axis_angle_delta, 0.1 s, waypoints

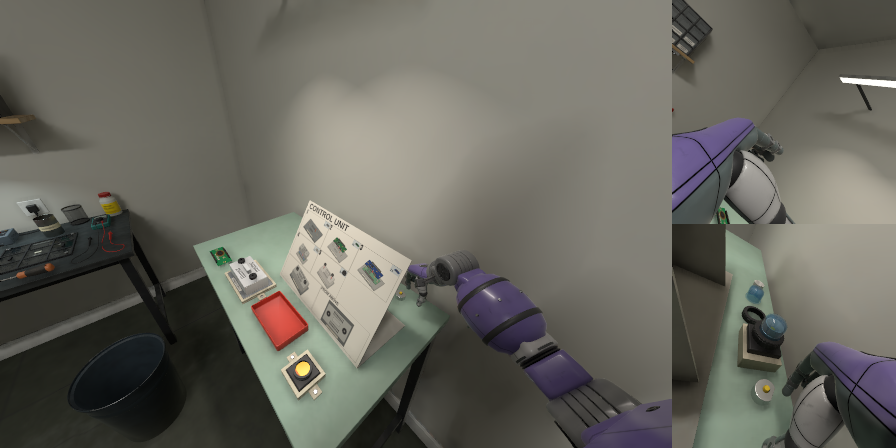R 520 -427 52, 1 -1 -100, 98 -18 1, 33, tips 15 13 125, 15 80 126, 6 44 75, -10 40 66. L 479 310 409, 36 -92 -13, -89 -31 -34, 96, tips 15 12 123, 21 -106 124, 4 -106 125, -13 -107 122. Base. Head -20 30. Camera 140 -31 585, 81 -30 -50, -34 -94 0

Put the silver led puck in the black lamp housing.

right position: 2.0 1.2 -1.0; rotation: 0.02 -0.31 0.95 6.7; gripper: 3.3; thumb: 0.0 0.0 0.0; index: 0.0 0.0 0.0; middle: 0.0 0.0 0.0; ring: 0.0 0.0 -0.1
left position: 0.0 0.0 0.0; rotation: 0.38 0.52 0.77 0.1
base: 0.0 0.0 0.0
head: -0.2 0.2
